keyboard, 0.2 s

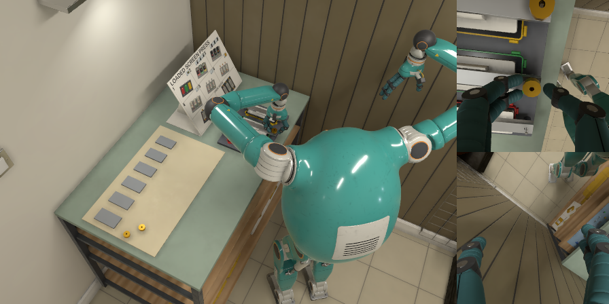R 666 1109 1167, 0 100 0, -97 0 -23, 126, tips 0 -75 146, 12 74 147, -12 74 147. L 212 1401 1227, 0 100 1, 91 0 -41, 28, tips 0 23 145, 12 -22 147, -12 -22 146. Base. Camera 2262, 0 79 62, 100 0 0

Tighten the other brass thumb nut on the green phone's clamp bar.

L> w1 q25 l1
